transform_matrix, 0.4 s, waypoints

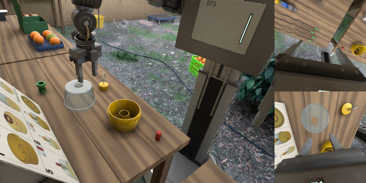R 506 -313 971, 0 1 -100, -100 -9 0, 58. L 560 294 1160, 0 0 -100, 0 -100 0, 110. Base. Camera 864 226 1340, -65 -52 -56, -67 74 9
right matrix: 0.087 -0.996 -0.002 0.506 -0.996 -0.087 0.006 -0.313 -0.006 0.001 -1.000 0.971; gripper: 0.058
left matrix: 1.000 -0.001 0.000 0.560 -0.001 -1.000 0.000 0.294 0.000 0.000 -1.000 1.160; gripper: 0.110
base: 0.000 0.000 0.000

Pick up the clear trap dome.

right matrix: -0.075 -0.997 0.004 0.520 -0.997 0.075 0.001 -0.365 -0.001 -0.003 -1.000 0.958
left matrix: 1.000 0.000 0.000 0.561 0.000 -1.000 -0.001 0.295 0.000 0.001 -1.000 1.160
